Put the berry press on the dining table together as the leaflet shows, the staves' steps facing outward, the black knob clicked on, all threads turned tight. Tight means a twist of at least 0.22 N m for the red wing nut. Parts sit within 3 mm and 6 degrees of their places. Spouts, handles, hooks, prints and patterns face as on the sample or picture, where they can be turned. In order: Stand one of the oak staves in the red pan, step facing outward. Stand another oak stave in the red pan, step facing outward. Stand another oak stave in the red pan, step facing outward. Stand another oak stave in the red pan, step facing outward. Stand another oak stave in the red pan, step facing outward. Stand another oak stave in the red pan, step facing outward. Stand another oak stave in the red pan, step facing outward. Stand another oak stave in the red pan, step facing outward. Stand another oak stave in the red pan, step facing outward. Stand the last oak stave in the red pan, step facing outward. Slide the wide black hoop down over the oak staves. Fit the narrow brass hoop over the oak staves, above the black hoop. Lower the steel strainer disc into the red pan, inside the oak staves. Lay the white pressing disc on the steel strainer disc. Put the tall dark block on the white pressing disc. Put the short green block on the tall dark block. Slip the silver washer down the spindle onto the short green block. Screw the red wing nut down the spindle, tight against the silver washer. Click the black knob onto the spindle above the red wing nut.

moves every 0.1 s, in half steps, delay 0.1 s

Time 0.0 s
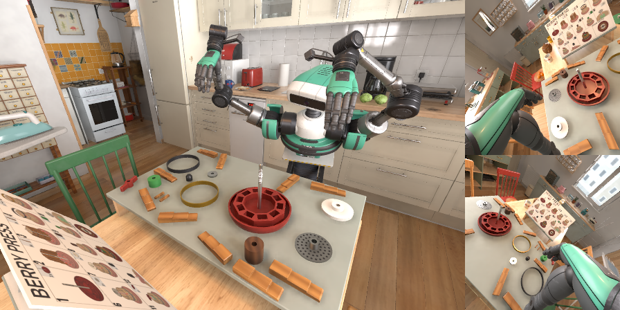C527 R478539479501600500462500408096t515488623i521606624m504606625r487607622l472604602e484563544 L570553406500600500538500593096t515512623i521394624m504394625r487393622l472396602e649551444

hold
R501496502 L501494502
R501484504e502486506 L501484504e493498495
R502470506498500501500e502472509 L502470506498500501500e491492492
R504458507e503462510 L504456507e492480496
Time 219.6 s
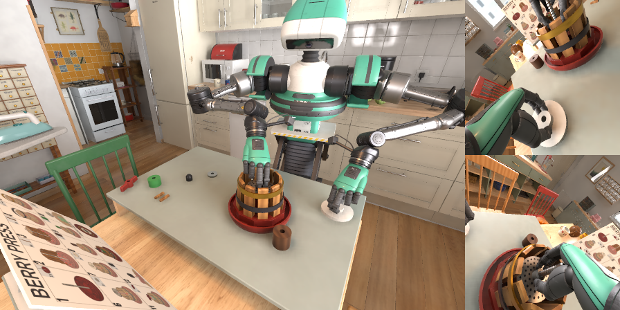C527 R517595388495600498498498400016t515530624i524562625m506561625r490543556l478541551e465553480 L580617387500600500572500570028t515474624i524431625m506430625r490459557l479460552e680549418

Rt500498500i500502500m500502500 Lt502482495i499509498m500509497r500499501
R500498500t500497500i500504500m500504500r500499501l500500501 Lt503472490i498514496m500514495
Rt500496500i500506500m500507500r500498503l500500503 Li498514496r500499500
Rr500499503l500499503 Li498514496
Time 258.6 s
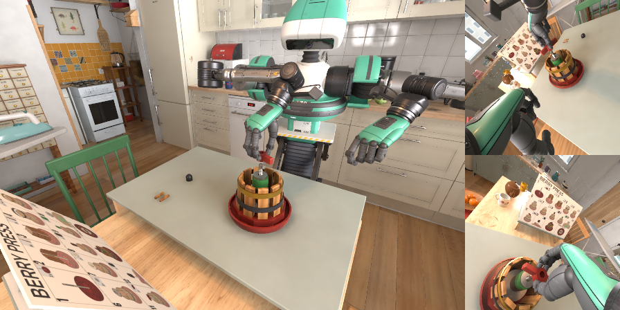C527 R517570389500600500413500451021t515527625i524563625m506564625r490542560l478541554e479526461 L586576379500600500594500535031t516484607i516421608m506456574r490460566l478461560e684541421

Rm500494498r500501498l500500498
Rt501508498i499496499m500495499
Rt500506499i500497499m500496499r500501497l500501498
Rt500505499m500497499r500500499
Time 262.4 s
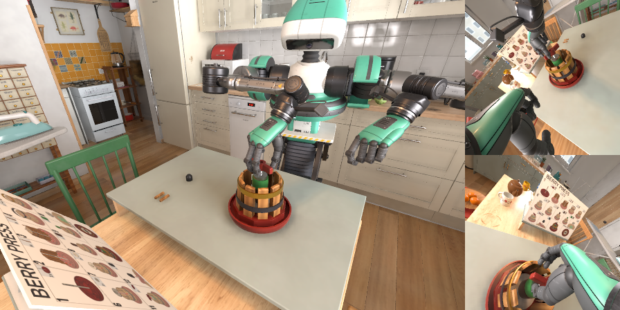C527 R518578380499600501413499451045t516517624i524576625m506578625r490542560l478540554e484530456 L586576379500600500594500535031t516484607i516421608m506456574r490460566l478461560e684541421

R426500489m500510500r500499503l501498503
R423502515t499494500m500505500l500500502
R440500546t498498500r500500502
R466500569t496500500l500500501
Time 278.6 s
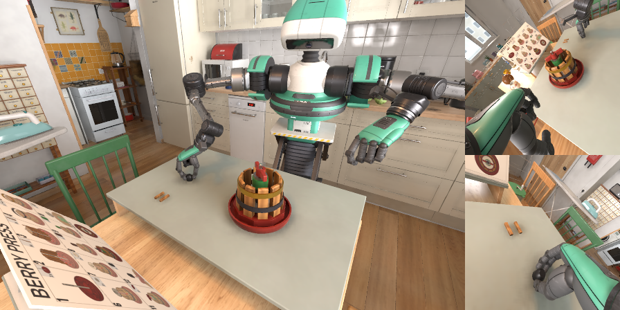C527 R452617436499600500400499508019t515529624i524563626m506564625r490541557l478541551e454543512 L586576379500600500594500535031t516484607i516421608m506456574r490460566l478461560e684541421

R502486499
R508472494500498500500t501510497i499495498m500496498
R519456484500494500500t501511497i499494498
R537440471501488502500e500478476
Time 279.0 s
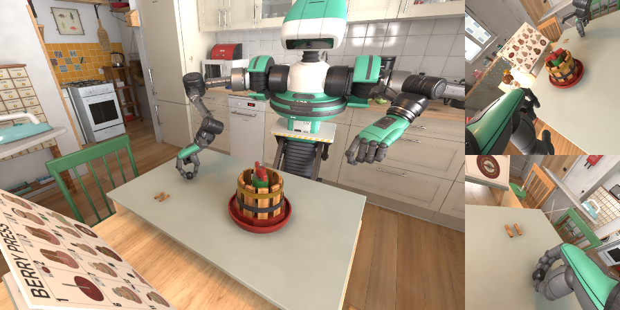C527 R453614435500600500400500507019t515529624i524563626m506564625r490543556l478541551e454543512 L586576379500600500594500535031t516484607i516421608m506456574r490460566l478461560e684541421

R555428458501484502500t502515496i498492498m500494498
R569424449502480499500t502518495i498490497m500492497
R577422443502478499500
R583424441500476500500
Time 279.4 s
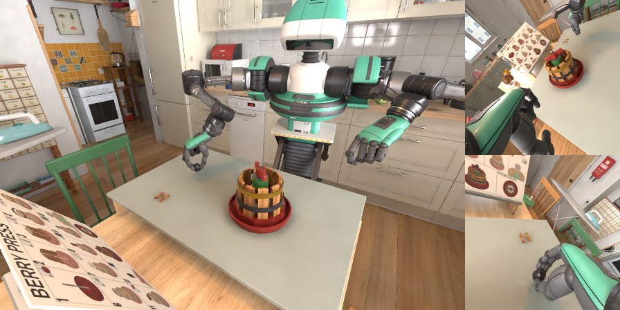C527 R465599427499600500400499495018t515530624i524563626m506564625r490543556l478541551e455539505 L586576379500600500594500535031t516484607i516421608m506456574r490460566l478461560e684541421

R586426439500476500500t502516495
R587430436500476500500t502514496i498491497m499493498e523468427
R589436436500476500500t502513496i498492497m499494498e533464420
R590442433499476498500r499501499
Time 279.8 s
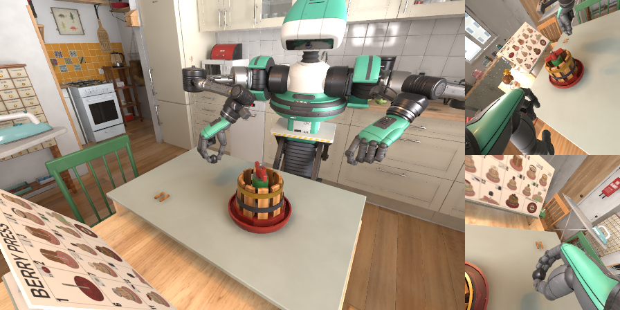C527 R483584414499600500402499478018t515530624i524563626m506564625r490543556l478541551e458534491 L586576379500600500594500535031t516484607i516421608m506456574r490460566l478461560e684541421

R594452433499476498500t501512497e544470421
R595456430500476500500t501514496e555458421
R595462430500478500500t501516495i499491497m500493497e561458424
R589468436499480498500
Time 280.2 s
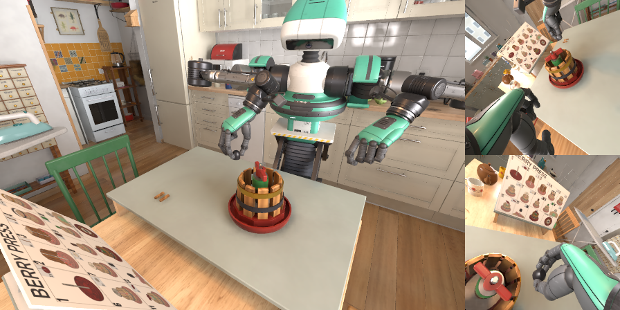C527 R502574399499600501407499462019t515530624i524563625m506564625r490543556l478542551e468526474 L586576379500600500594500535031t516484607i516421608m506456574r490460566l478461560e684541421

R575480449499482498500t502517495
R552488464500486500500i498491497
R528496480498492501500
R513500490
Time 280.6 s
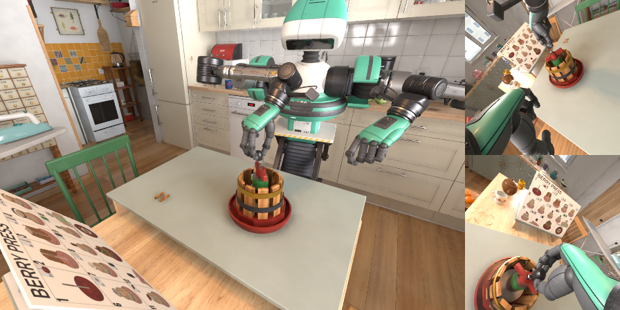C527 R516570389499600501412500452018t515530624i524562625m506564625r490543556l478542551e478523463 L586576379500600500594500535031t516484607i516421608m506456574r490460566l478461560e684541421

hold
R502500499499500498500
hold
hold
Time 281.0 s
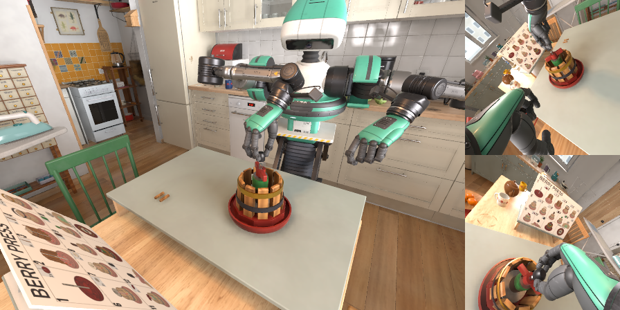C527 R517570388499600500413500451018t515530624i524562625m506564625r490543556l478542551e480523461 L586576379500600500594500535031t516484607i516421608m506456574r490460566l478461560e684541421

R500500500
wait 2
R501504502
R501508502
R503510501498500501500
R503510501
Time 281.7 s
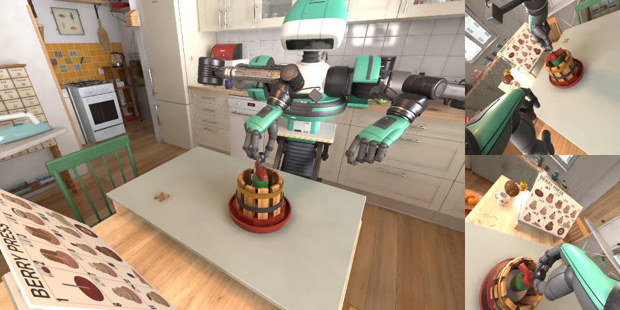C527 R517571388500600500413500451018t515530624i524562625m506564625r490543556l478542551e479524461 L586576379500600500594500535031t516484607i516421608m506456574r490460566l478461560e684541421

R500510500
R497510499
R497510499
R500508500
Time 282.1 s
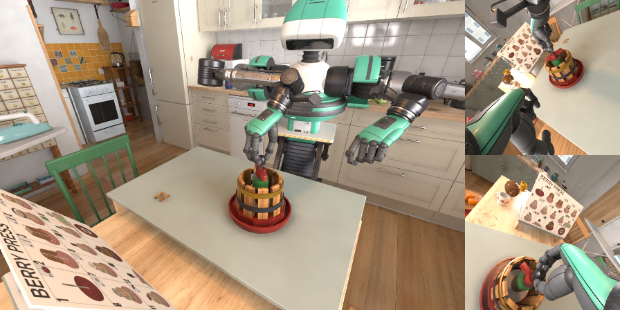C527 R517574388499600499413499451018t515530624i524562625m506564625r490543556l478542551e479525461 L586576379500600500594500535031t516484607i516421608m506456574r490460566l478461560e684541421

R501506502
hold
hold
hold
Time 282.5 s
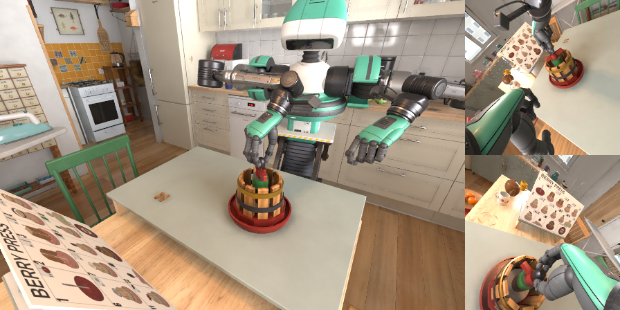C527 R517575388499600499413499451018t515530624i524562625m506564625r490543556l478542551e479525461 L586576379500600500594500535031t516484607i516421608m506456574r490460566l478461560e684541421

R500504500
R501508502501500502500
R501514502
R501516502
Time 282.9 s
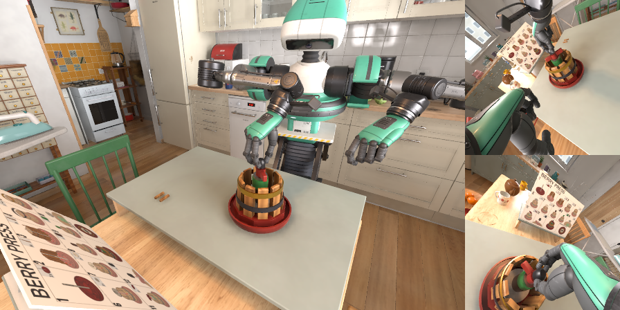C527 R517576388498600499413498451018t515530624i524562625m506564625r490543556l478542551e479526461 L586576379500600500594500535031t516484607i516421608m506456574r490460566l478461560e684541421

R501522502t501518494i498490497
R501528502t502519494i498489497m500492498
R500532500t502522493i498488497m500490497e501508497
R500534500t503523492i498487496e501508497
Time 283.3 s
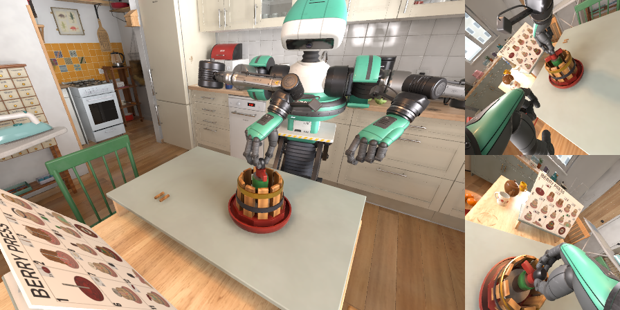C527 R518577389498600498413497451017t515531624i524562625m506564624r490543556l478542551e479526461 L586576379500600500594500535031t516484607i516421608m506456574r490460566l478461560e684541421

R498522501m500488495e498504501
R499518503t502520493i498491497m500490497
R499510503t502518494m500491497
R499504503t501517494m500492497
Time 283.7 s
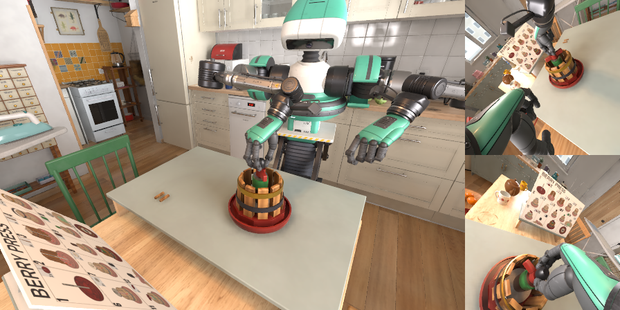C527 R517579388498600499413498451016t516532624i524561625m506564624r490543556l478542551e479526461 L586576379500600500594500535031t516484607i516421608m506456574r490460566l478461560e684541421

R499496503t501516495i498491497m500492497
R499492503t501515495i498492497
R499492503m500493498
Rt500514496i499492498
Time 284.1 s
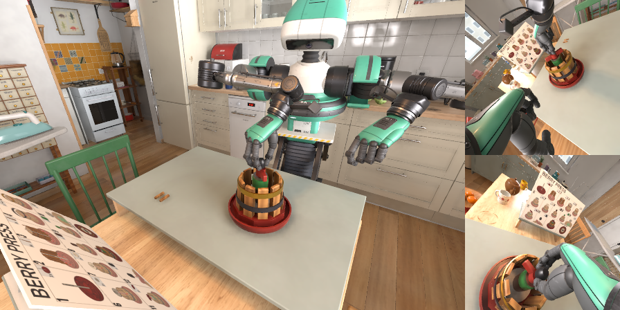C527 R517578388498600500413498451017t516531624i524562625m506564625r490543556l478542551e479526461 L586576379500600500594500535031t516484607i516421608m506456574r490460566l478461560e684541421

Rt500512496i499493498m500494498
Rt500513496i499492498
hold
R501496502t499512497
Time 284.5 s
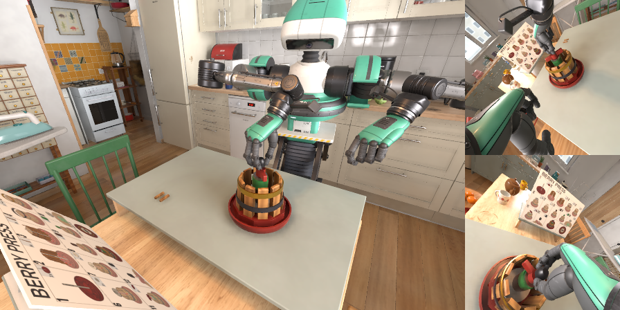C527 R517577388498600500413498451017t516531624i524562626m506564625r490543556l478542551e479526461 L586576379500600500594500535031t516484607i516421608m506456574r490460566l478461560e684541421

R501494502i498493498
R501494502
Rt500510497i498494498m500494498
Rt500509497i499495498m500495498
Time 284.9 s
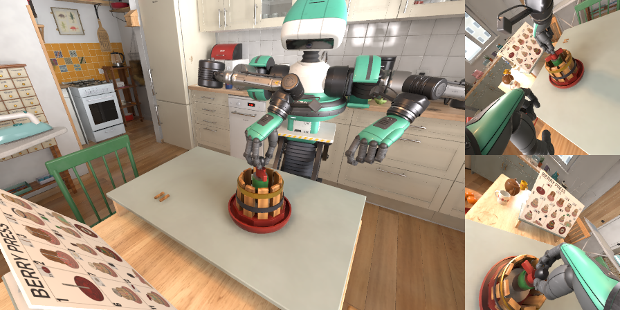C527 R517577388498600500413498451017t516531624i524562626m506564625r490543556l478542551e480525461 L586576379500600500594500535031t516484607i516421608m506456574r490460566l478461560e684541421

Rt499508498
Rt499507498m500496498
Rt500510497i499494498m500494498
Rt500513496i499493498m500493497
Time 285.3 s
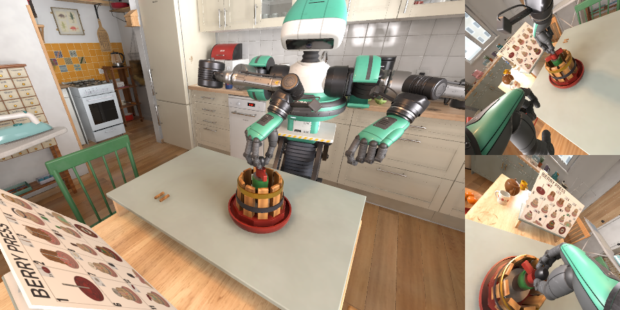C527 R517577388498600500413498451018t516531624i524562625m506564625r490543556l478542551e480525461 L586576379500600500594500535031t516484607i516421608m506456574r490460566l478461560e684541421

R501502502t500514496
R501506502t500515496i498492498m499492497
R499506503t500512496i498494498m499493497
R499504503t500513496i498493498
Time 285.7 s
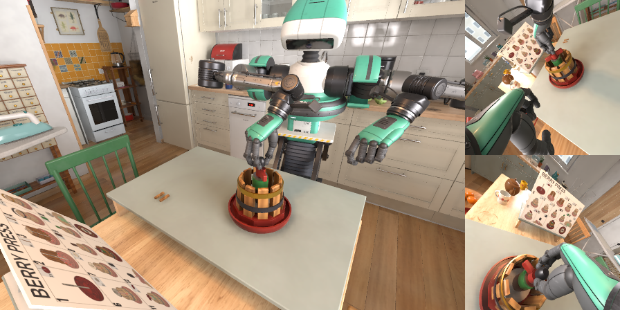C527 R518577388498600500413498451017t516531624i524562625m506564625r490543556l478542551e480526461 L586576379500600500594500535031t516484607i516421608m506456574r490460566l478461560e684541421

hold
hold
Rt500510497i499494498m500494498
Rt500503499i500498499m500498499
Rt500499500i500501500m500501500
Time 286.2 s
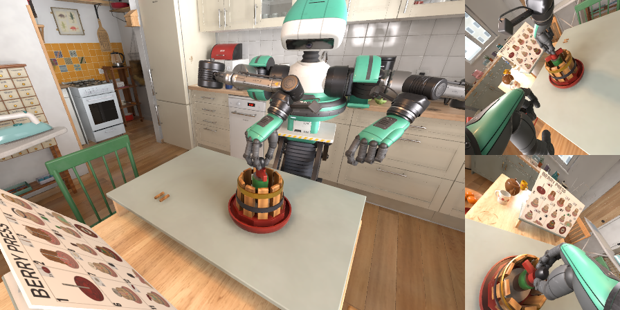C527 R518578388498600500413498451017t516531624i524562625m506564625r490543556l478542551e479526461 L586576379500600500594500535031t516484607i516421608m506456574r490460566l478461560e684541421

Rt500499500i500501500m500501500
Rt500498500i500502500m500502500
Rt499498500i500502500m500502500
Rt499495500i499506500m500505500r500499501l500499501
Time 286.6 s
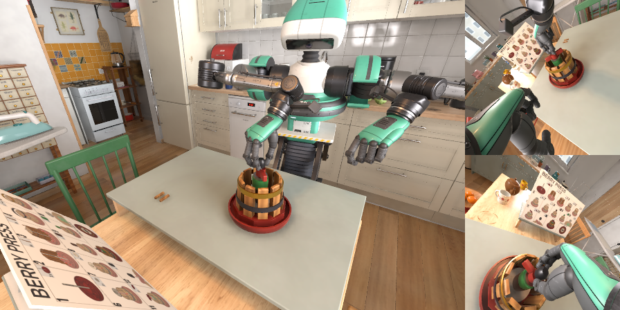C527 R517578389498600500413498451021t516529624i525564626m506566625r490543556l478542551e479526461 L586576379500600500594500535031t516484607i516421608m506456574r490460566l478461560e684541421

Ri499506500m500503500l500499504
Ri499504500r500498506l500499503
Ri500501500r500499504l501499505
Rt500499500m501500500r500498507l501499504
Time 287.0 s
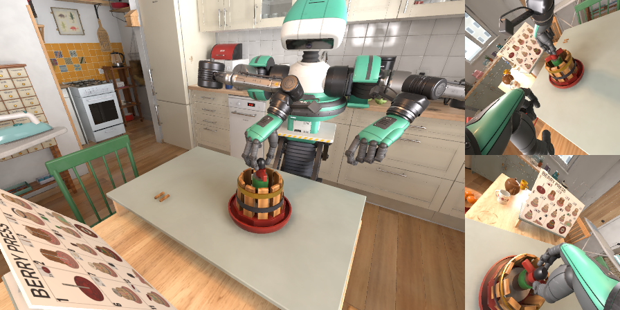C527 R517578389498600500413498451030t515525624i524570625m506570625r490542558l478540554e479526461 L586576379500600500594500535031t516484607i516421608m506456574r490460566l478461560e684541421

Rr500499505l500500503
R500498500r500499504l500500502
R500492500
R499484498
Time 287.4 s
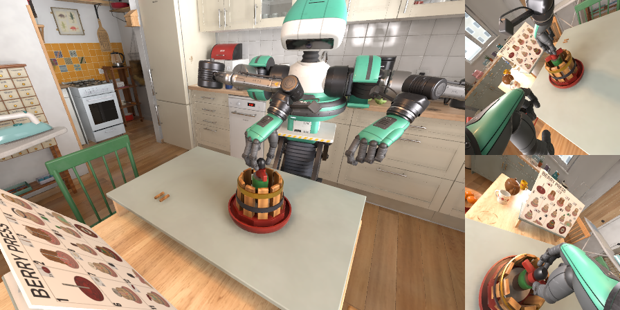C527 R517578389498600500413498451031t515524624i524570625m507570625r490540565l478540558e479526461 L586576379500600500594500535031t516484607i516421608m506456574r490460566l478461560e684541421

R499472498l501500501
R500466500
R498470501
R498478501502500499500l500499501
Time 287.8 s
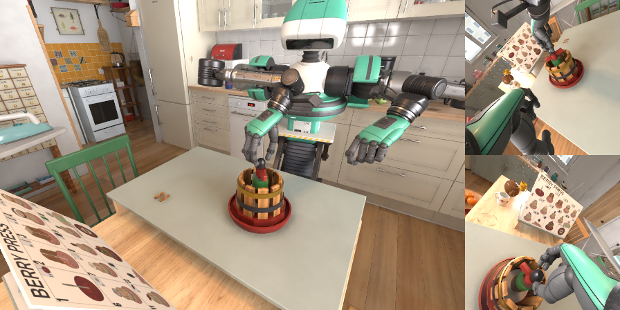C527 R517573388498600500413498451031t515524624i524570625m507570625r490540566l479540559e480524461 L586576379500600500594500535031t516484607i516421608m506456574r490460566l478461560e684541421

hold
R500494500
hold
hold
R500498500t500504501i500495500m500496501
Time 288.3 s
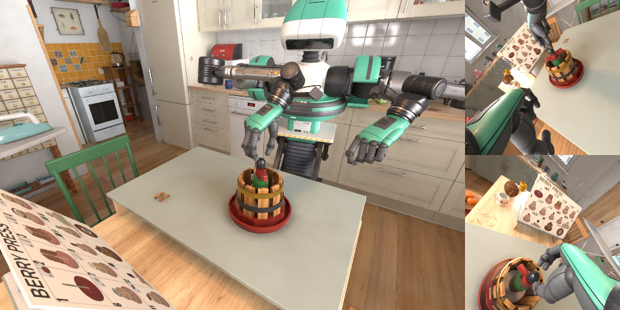C527 R517570388499600500413499451031t515524624i524570625m507570625r490540566l478539560e480523461 L586576379500600500594500535031t516484607i516421608m506456574r490460566l478461560e684541421

R500496500499500498500
Rt500504500i500494500m500495500
Rt500506500i500494500m500494500
Rt500506500i500494500m500494500
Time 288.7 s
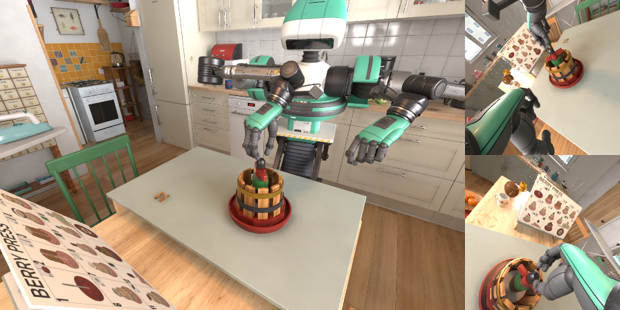C527 R517569388500600500413500451022t515528625i524564626m507565625r490540566l478539560e479523461 L586576379500600500594500535031t516484607i516421608m506456574r490460566l478461560e684541421

R500502500i500494500m500495500
Rt500505500i500494500m500494500
Rt500506500i500494500m500494500
R500500500t500506500i500494500m500494500
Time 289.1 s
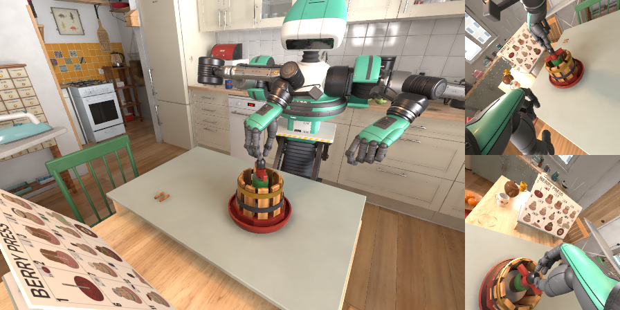C527 R517570388500600500413500451008t515535625i524557626m507558626r490540566l478539560e479523461 L586576379500600500594500535031t516484607i516421608m506456574r490460566l478461560e684541421

R500502500t500506500i500494500m500494500
R500504500t500505499i500497499m500497499
R501504502t501515494i498491496m499492496r500501499l501501499
R501506502t503529486i495485493m498486492r500501498l501500497
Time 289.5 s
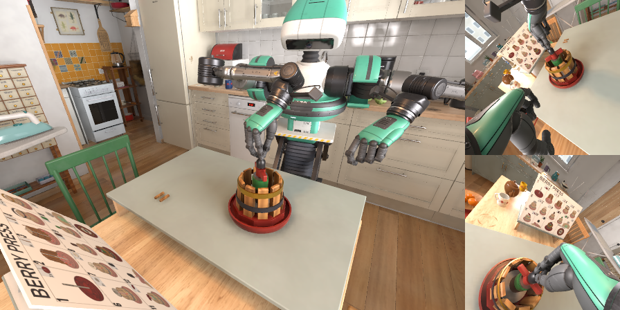C527 R517570388500600500413500451000t515541625i524551626m507552625r490540566l478539560e479523461 L586576379500600500594500535031t516484607i516421608m506456574r490460566l478461560e684541421

R500510500t505539477i494482490m498481489r500500497l501501497
R500512500t505531484i497486493m498486492r500500497e500500500
R500516500t504525489i500489495m498491495r500500497l501501497e500500500
R498522501t503518493i499493497m499494497r500500497
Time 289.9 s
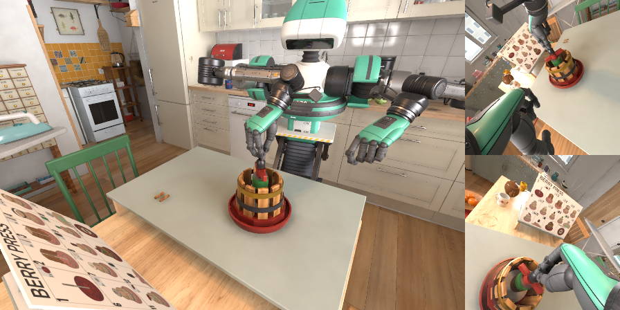C527 R517571388500600499413499451000t514544624i522547625m506548624r490540563l479540557e479524461 L586576379500600500594500535031t516484607i516421608m506456574r490460566l478461560e684541421

R497528499t502513495i499496498m500496498l500500498
R497532499t502506498i498499500m501499500r500501499
R496536500i499500500r500501501l500500501
Rt502506498
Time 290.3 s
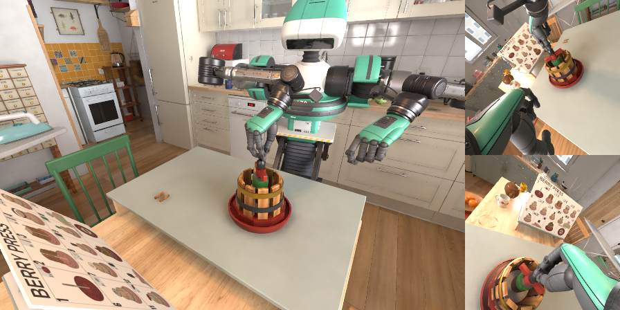C527 R518572388499600498413498451000t514542624i523546624m505548624r490541560l479540555e479524461 L586576379500600500594500535031t516484607i516421608m506456574r490460566l478461560e684541421

R496536502t502508498r500500502l500500502
Rt502510497i499500500m500498500
Rt502511496i499499499m500498499
Rt502512496
Rt503513495i499498499m500497499
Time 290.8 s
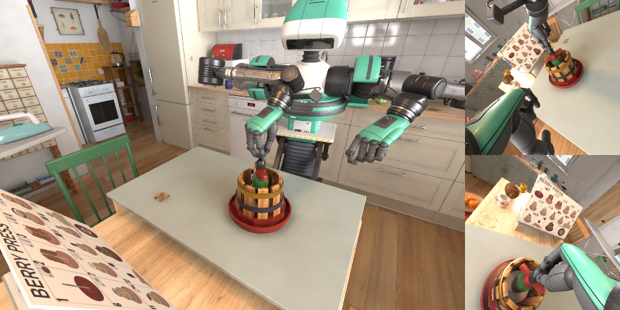C527 R518572388499600498413498451000t514542624i523546624m505548623r490541562l478540557e479524461 L586576379500600500594500535031t516484607i516421608m506456574r490460566l478461560e684541421

Rt503512496
R496540502t502507498i500499500m501499500
R496544502
hold
R496544502r500500501
Ri499501500
Ri499500500
R496542502i500501500
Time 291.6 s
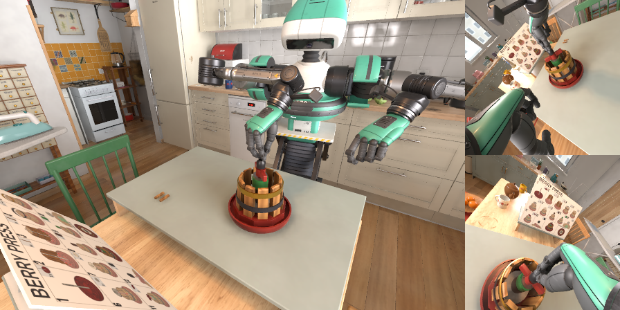C527 R518572388499600497413498451000t514542624i523546624m506548623r490541563l478540557e479524461 L587576380500600500594500535031t516484607i516421608m506456574r490460566l478461560e684541421

R496536502t502501499i501506502m500505502r500500501l501499501
R496528502t501490500i503516502m500515502r500500502l500500501
R496520502t501482500i502520502m500521502l500499502
R495510503t501482501i502522502m500522502r500500502l500500502
R494500501i502526502m500520502
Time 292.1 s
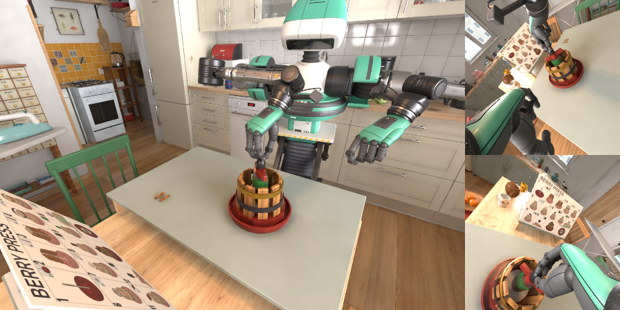C527 R518572388500600499413499451010t515530624i523552622m506559623r490541565l478539558e479524461 L586576379500600500594500535031t516484607i516421608m506456574r490460566l478461560e684541421

R493494499i501525502m500513502
R497486499i499508500m500502500
R501484502i499498501m500497501
R503488501i499494500m500496500
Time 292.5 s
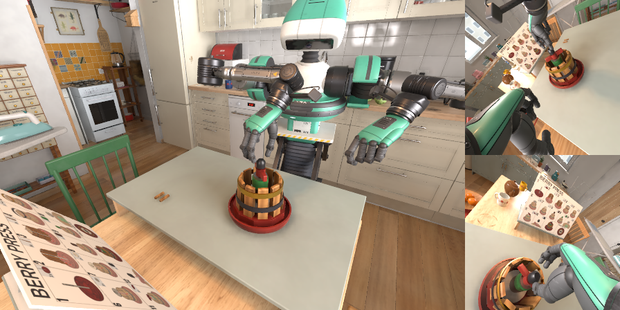C527 R517570388500600500413500451038t515523625i524576625m506574625r490541566l478539559e479523461 L586576379500600500594500535031t516484607i516421608m506456574r490460566l478461560e684541421

Ri500496500
Ri500498500
hold
R500508500
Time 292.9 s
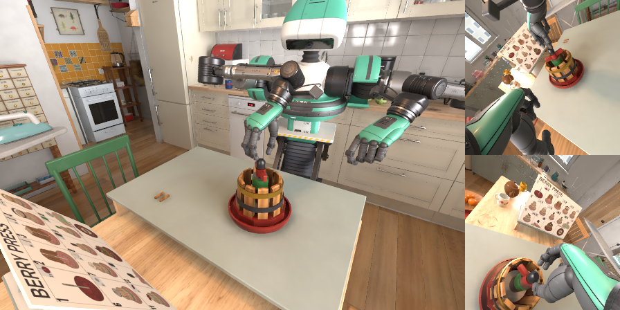C527 R517569388499600500413500451034t515523625i524571625m506571625r490541566l478539559e480523461 L586576379500600500594500535031t516484607i516421608m506456574r490460566l478461560e684541421

R501514502
R501520502
R500524500
R500522500e500500500
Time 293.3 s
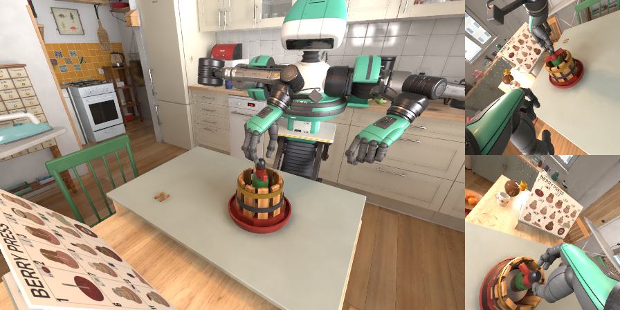C527 R517572388500600500413500451034t515523625i524571625m506571625r490541566l478539559e479524461 L586576379500600500594500535031t516484607i516421608m506456574r490460566l478461560e684541421

R500516500
R501508502
hold
hold
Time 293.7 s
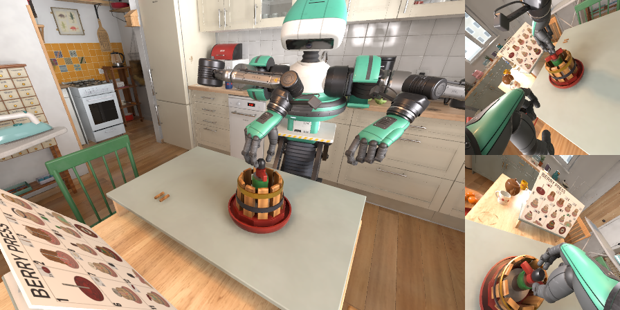C527 R517575389499600500413500451034t515523625i524571625m506571625r490541566l478539559e479524461 L586576379500600500594500535031t516484607i516421608m506456574r490460566l478461560e684541421

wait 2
R497502499t500504500i500497500m500497500
R497504499t500506500i500495500m500495500
Rt500506500i500495500
R500502500t500504500i500495500m500495500
Rt500504499i500498500m500499500
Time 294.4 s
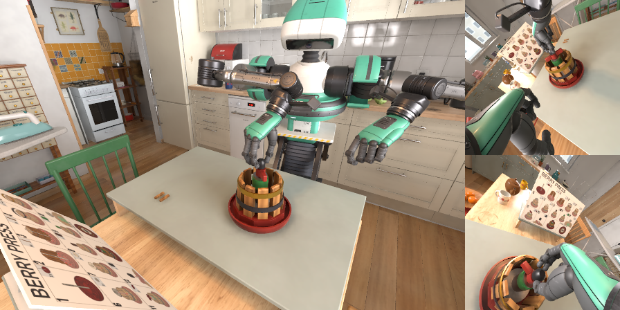C527 R517576388500600500413500451025t515527625i524567625m506567625r490541566l478539559e479525461 L586576379500600500594500535031t516484607i516421608m506456574r490460566l478461560e684541421

Rt500506498i500499499m500499499r500500497l501500498
Rt501508498i500497499m500498499
Rl501500497
Rt501506499r500500497
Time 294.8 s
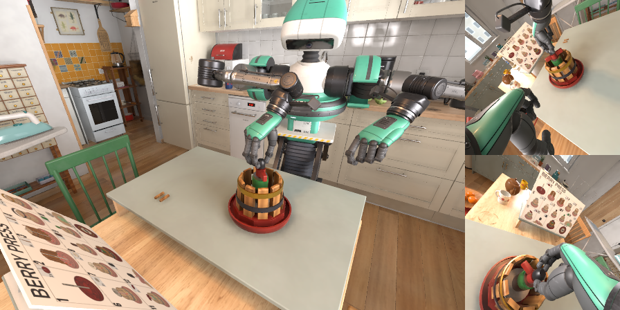C527 R517576388500600500413500451021t515529624i524565625m506565625r490541564l479539558e479525461 L586576379500600500594500535031t516484607i516421608m506456574r490460566l478461560e684541421

R500496500l500500498
R500494500r500500497l500500498
R500494500r500501498
Rl500501498
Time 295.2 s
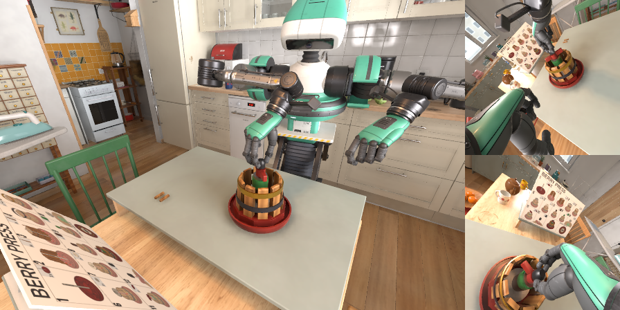C527 R517576388499600500413500451021t515529625i524564625m506565625r490541561l479539555e479525461 L586576379500600500594500535031t516484607i516421608m506456574r490460566l478461560e684541421

R500494500
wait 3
Rt500503500i500499500m500499500
Rt500501500i500501500m500500501
Rt500499500m500501500
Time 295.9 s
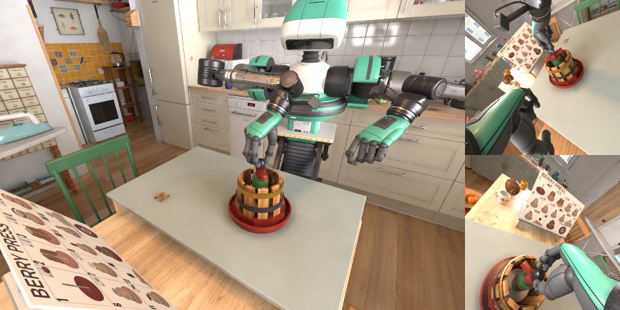C527 R517575388499600500413500451021t515529625i524564625m506565625r490542560l479540554e479524461 L586576379500600500594500535031t516484607i516421608m506456574r490460566l478461560e684541421

Rt500498500i500502500m500502500
Rt500498499i500503500m500503499
Rt500497500i500503500m500503500
Rt500492500i500508500m500508500r500500502l500500502
Rt500487500i500513500m500513500r500499504l500500503
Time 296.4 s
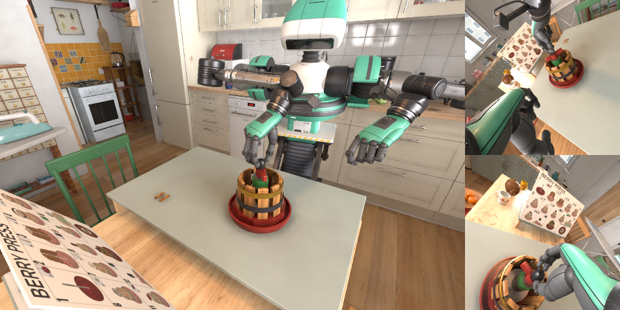C527 R517575388499600500413500451027t515526624i524568625m506568625r490542560l479540554e479524461 L586576379500600500594500535031t516484607i516421608m506456574r490460566l478461560e684541421

Rt500485500i500515500m500515500r500499505l500500503
Rm500510500r500499503
Rr500500502l500500502
Rr500500502
